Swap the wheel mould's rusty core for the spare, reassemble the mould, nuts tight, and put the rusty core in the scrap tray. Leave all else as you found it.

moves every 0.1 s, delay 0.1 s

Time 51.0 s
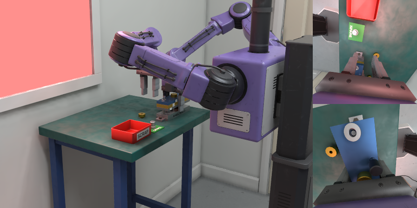C516 R520624662501600500584499445060e590527682 L495603635501600500416500555042e481544552

R500452500e514489498
R500454501e513490498
R497456508e511491497
R493459518e508495499
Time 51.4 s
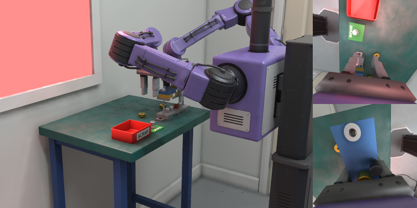C516 R520613663501600500584499445060e594524682 L496603635500600500416500555042e481544552

R488469533e503502503
R484480546e497509506
R482490555e492515508 L505500502
R482494559e489517508 L509500506
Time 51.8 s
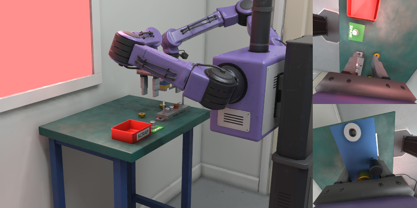C516 R515608675501600499584499446060e594527684 L496603635500600500416500555042e481544552

R482494558e487518507 L517500515
R483492556e485518506 L525499522
R485491549e484516504 L535499532
R487491541e485514503 L541500538
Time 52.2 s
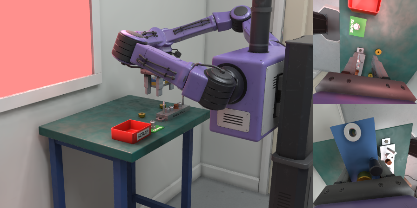C516 R509610694501600499584498446060e590533686 L502603642501600500416501555042e484543560

R490490530e488508500 L542500539
R494489519e491505500 L538500534
R496488508e495500498 L529499525
Re498499499 L520499515
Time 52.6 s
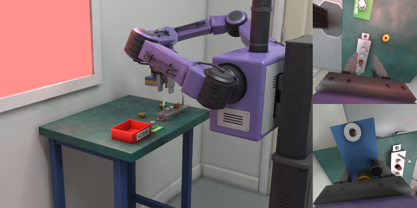C516 R506611703501600499584499445060e587537687 L513604655501600499416501555042e493544573

L511498507
hold
R501488498
L502498498
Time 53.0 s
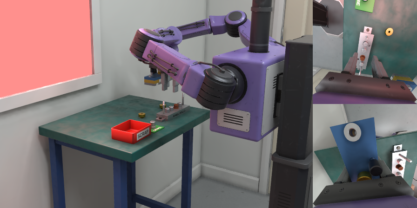C516 R506610703500600500584500445060e586537687 L516604657501600500416501555042e495544576

hold
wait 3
R502488496 L502498496
R503487495 L503497495
R503486495
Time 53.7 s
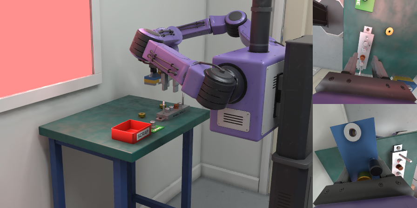C516 R506610703500600500584500445060e587537687 L516604657501600500416501555042e495544575

hold
hold
hold
R501490497 L506501503
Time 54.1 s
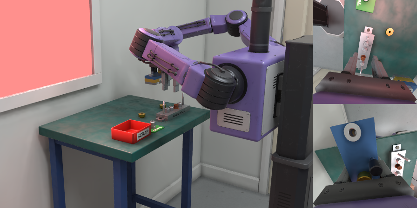C516 R506609703500600500584500445060e587536687 L516603657501600500416501555042e495544575

L511507510
L519519521
L523532527e524522530
L520543523e519528526
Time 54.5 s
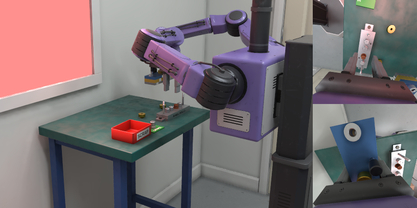C516 R506609702500600500584500445060e587536687 L519607661501600500416501555042e499547581

L513546513e510528517
L506541504e502523507
L502531499e499517503
L501517497e499509502
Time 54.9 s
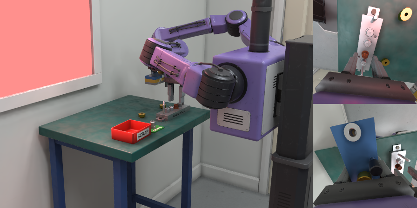C516 R506609703500600500584500445060e587536687 L523621667501600499416501555042e502555586

L501507497e499505501
hold
hold
hold
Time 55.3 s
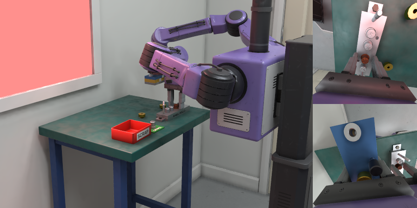C516 R506609702500600500584500445060e587536687 L523625667501600500416501555042e502556586

L501498497501500501460
L502498497501500501460
L502498498500500501466
L502498498500500500500
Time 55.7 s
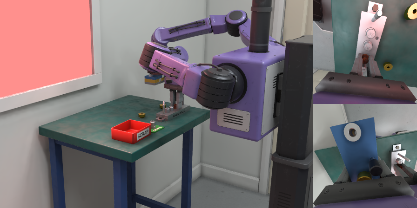C516 R506609702500600500584500445060e587536687 L523625666500600500416500555019e502556586

L502497498
L502490498
L502480497
L502462497
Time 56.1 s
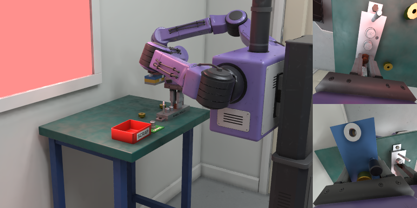C516 R506609702500600500584500445060e587536687 L523623667500600499416500555019e502555586

L500447496e501476494
L494442486e493473486
L486448474e483473476
L475466457e468477462
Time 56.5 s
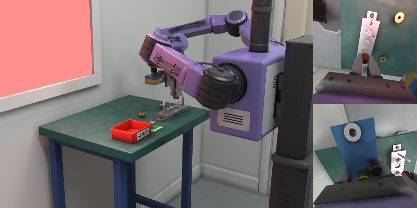C516 R506609703500600500584500445060e587536687 L521607664500600500416500555019e500547582

L466483445e459484451
L461495437e455492443
L460501433e458496439
L460504432e463499437
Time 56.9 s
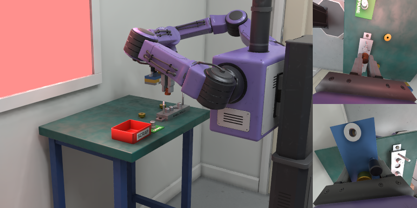C516 R506609702500600500584500445060e587536687 L512603649500600501416500555019e491543570

L461507432e468502435
L462509432e472507434
L462511432e477510433
L462512432e482513431
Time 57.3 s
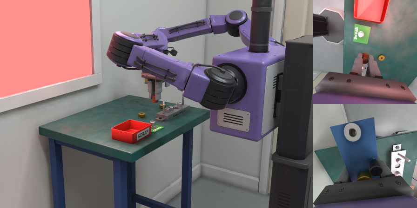C516 R506609702500600500584500445060e587536687 L498606626500600501416500555019e478544543

L462513432e488514431
L463513433e493517431
L465512436e498518434
L472510446
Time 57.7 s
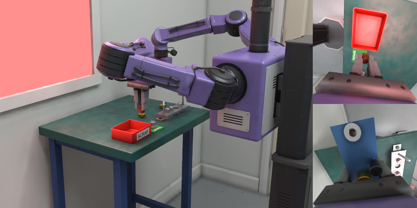C516 R506609702500600500584500445060e587536687 L486610605500600501416500555019e475549521

L480508459
L490504475
hold
hold
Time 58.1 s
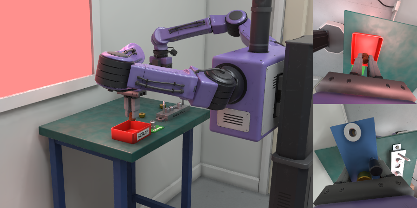C516 R506609702500600500584500445060e587536687 L480612595500600500416500555019e477552511

L501499497
hold
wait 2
L501506498
L501515498
